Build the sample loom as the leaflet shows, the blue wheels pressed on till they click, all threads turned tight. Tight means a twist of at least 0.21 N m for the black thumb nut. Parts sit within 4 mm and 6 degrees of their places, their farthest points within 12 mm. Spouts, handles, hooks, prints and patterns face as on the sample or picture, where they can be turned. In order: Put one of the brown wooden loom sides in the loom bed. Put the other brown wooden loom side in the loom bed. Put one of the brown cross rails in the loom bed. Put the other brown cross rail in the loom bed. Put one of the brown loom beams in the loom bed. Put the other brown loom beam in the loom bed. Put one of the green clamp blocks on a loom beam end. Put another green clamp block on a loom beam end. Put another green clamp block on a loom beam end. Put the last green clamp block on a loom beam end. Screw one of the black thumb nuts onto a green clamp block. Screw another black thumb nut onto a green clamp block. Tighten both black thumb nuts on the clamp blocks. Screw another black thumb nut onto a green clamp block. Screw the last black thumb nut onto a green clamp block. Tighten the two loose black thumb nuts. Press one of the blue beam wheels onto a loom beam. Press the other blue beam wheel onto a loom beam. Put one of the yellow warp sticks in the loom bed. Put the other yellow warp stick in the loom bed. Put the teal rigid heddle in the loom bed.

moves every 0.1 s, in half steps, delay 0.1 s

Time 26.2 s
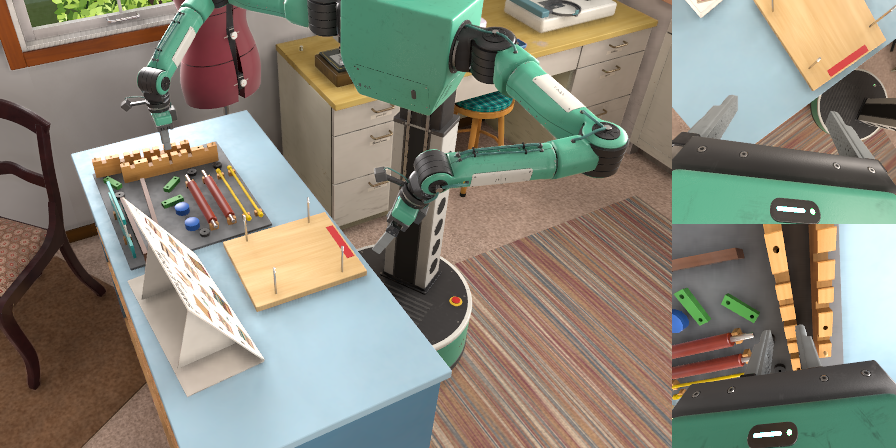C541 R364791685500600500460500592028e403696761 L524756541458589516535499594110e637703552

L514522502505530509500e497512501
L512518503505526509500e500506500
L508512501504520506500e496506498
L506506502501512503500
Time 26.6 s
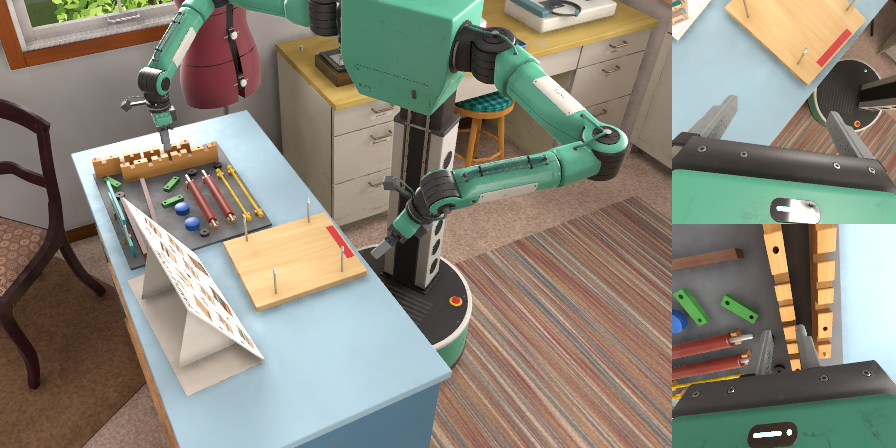C541 R365791685500600500460500592028e403696760 L526760541457585529554499584110e638706553

L504500502
hold
hold
hold
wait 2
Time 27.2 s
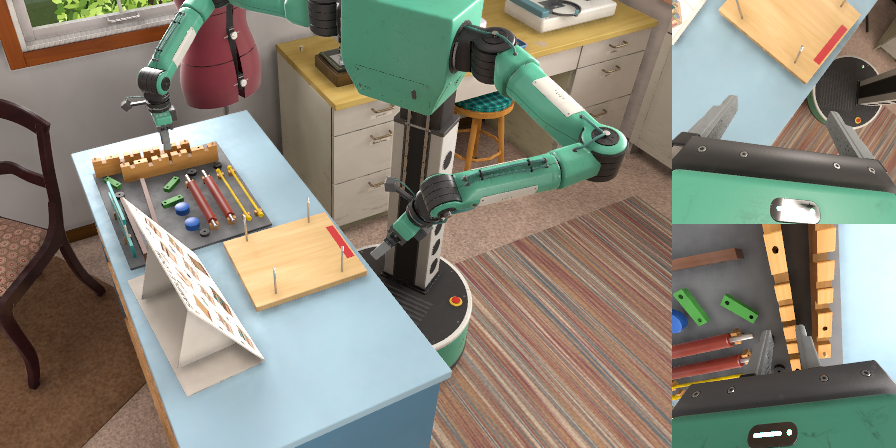C541 R365791685500600500460500592028e403696761 L526761541457585530557499582110e638707553

R501498498 L504498502
hold
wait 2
R503510508 L504498502
R503524512502498501500
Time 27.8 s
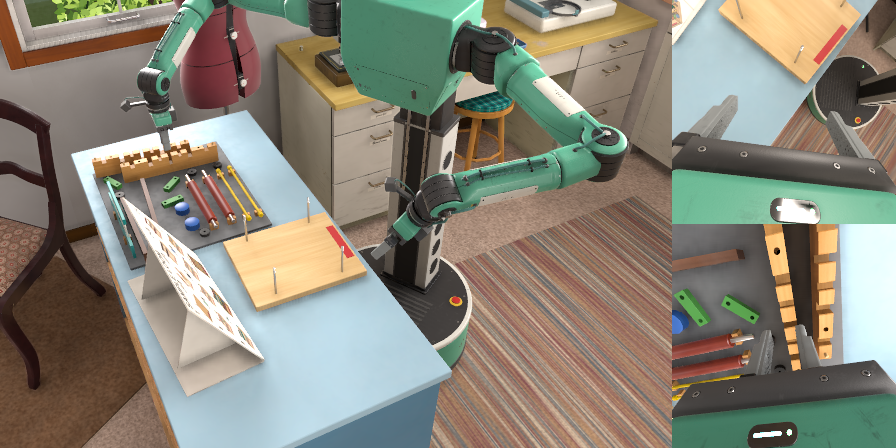C541 R364791685500600500460500592028e403696760 L526761541457585530557499582110e638707553

R503538512
R503548508
R502554505
R503552503
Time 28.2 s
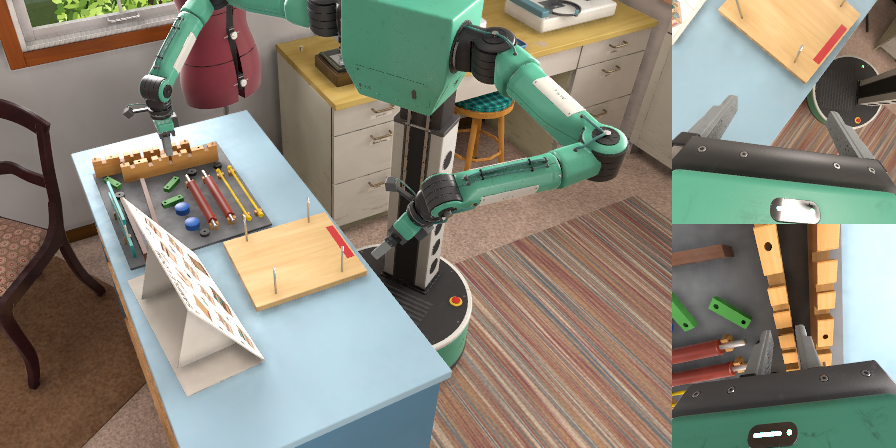C541 R365799687500600501459499591028e402697758 L527761541457585530557499582110e638707553

R504540502e486504477 L502498501
R502524501e489498480
R502510501
R502504501
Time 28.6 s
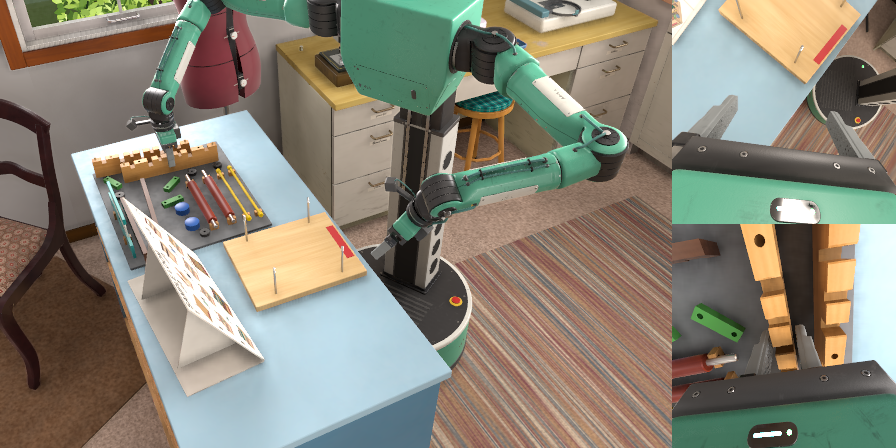C541 R365808687500600501459499591028e400698754 L526761541457585530557499582110e638706553

R502500501
hold
R502498501499500502472
hold
